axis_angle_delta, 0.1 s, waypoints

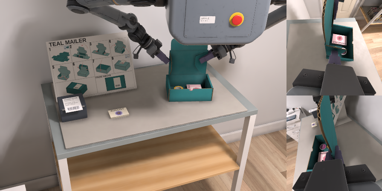R 434 -72 172, -5 87 -50, 100 6 0, 9. L 408 110 182, -2 -71 -71, -100 3 0, 0. Base. Camera -1185 290 1016, 84 -3 -55, -4 -100 0

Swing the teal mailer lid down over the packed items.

right position: -3.2 0.3 -0.8; rotation: -0.03 -1.00 -0.01 21.8; gripper: 0.0
left position: -3.6 -0.6 -2.0; rotation: 0.93 -0.03 -0.37 0.8; gripper: 0.0
base: 0.0 0.0 0.0
